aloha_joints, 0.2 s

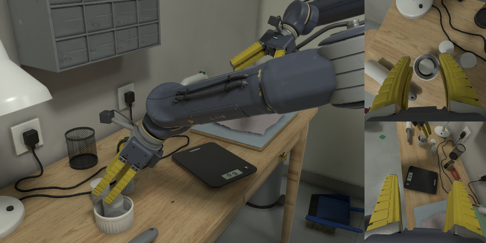R joints 48 63 -62 143 54 -71 -120, 502 -198 263, 66 42 -62, 61 -78 13, 110. L joints 79 12 -108 54 -132 46 43, 870 90 104, 61 -9 -79, -14 -99 0, 65. Camera 720 745 537, -2 -92 -40, -100 3 -1
[1.381, 0.215, -1.885, 0.942, -2.307, 0.801, 0.758, 0.59, 0.837, 1.092, -1.075, 2.493, 0.938, -1.244, -2.099, 1.00]

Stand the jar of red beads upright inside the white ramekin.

[1.444, 0.277, -1.898, 1.105, -2.361, 0.876, 0.826, 0.58, 0.838, 1.091, -1.075, 2.493, 0.939, -1.246, -2.098, 1.00]
